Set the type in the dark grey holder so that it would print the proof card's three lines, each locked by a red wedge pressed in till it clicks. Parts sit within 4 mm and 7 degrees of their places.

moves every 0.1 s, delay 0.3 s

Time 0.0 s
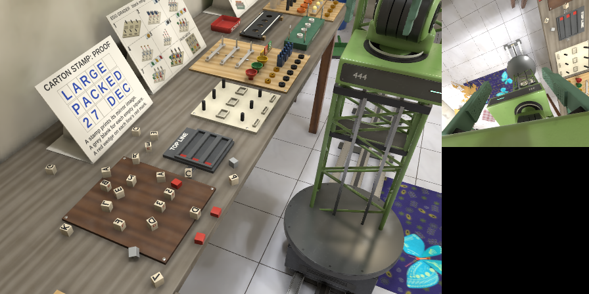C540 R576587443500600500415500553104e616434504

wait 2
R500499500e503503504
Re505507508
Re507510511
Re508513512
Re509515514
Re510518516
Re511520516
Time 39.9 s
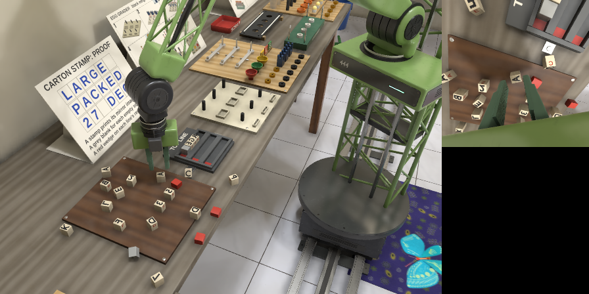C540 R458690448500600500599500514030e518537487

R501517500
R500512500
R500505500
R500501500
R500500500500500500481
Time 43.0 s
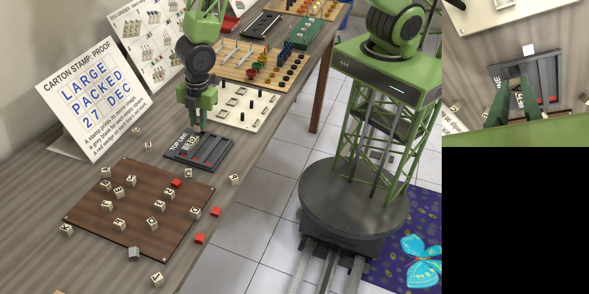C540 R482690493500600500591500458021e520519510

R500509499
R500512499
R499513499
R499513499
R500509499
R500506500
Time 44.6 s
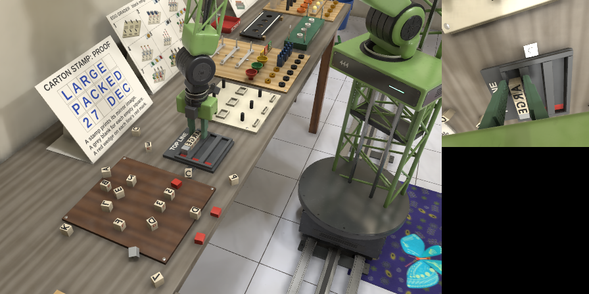C540 R482698492500600500591500458030e516525508

R500489499
R498480497
R494476492
R486479482500499500500
R477486471500497499500
R469491460500496499500
R466494455500496500500
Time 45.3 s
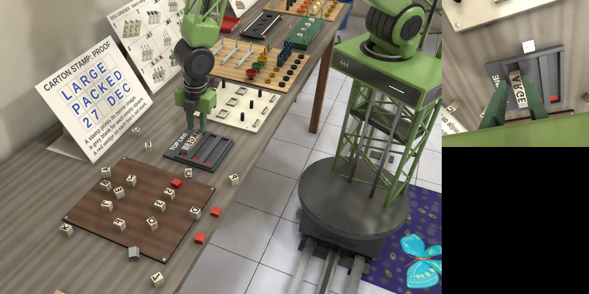C540 R480691491499600500591500458030e520520509

R464497452500495501500
R463499452500495500500
R463499452500496500500
R463500453500496501500
R464501453499495501500
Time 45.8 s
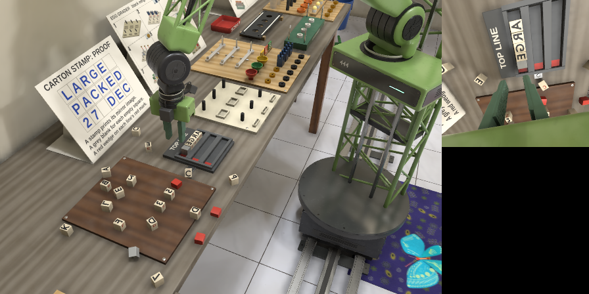C540 R463685467500600500594500466030e519528497

R464502453499495500500
R463504452499496500500
R464506452500496501500
R465509455500496501500
R468510459499496501500
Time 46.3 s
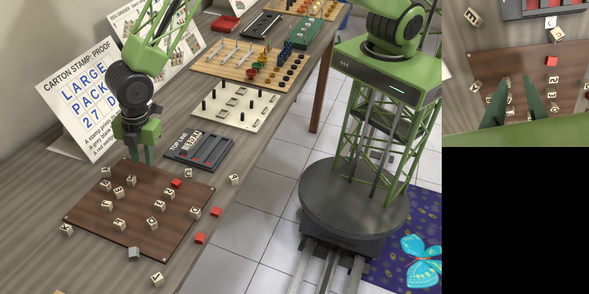C540 R444685442501600500596499473030e513544485

R475509469499497501500
R484506480499498501500
R492503491
hold
R500500500500500500500
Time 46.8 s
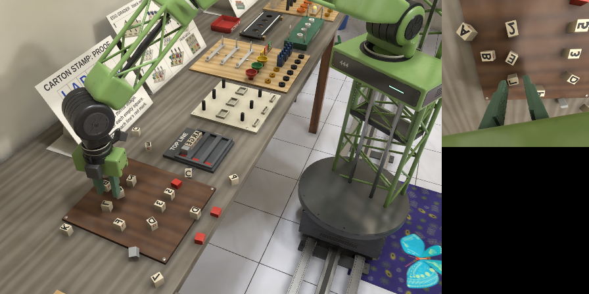C540 R429689422500600501598500479030e508562476

hold
hold
hold
hold
R500504500
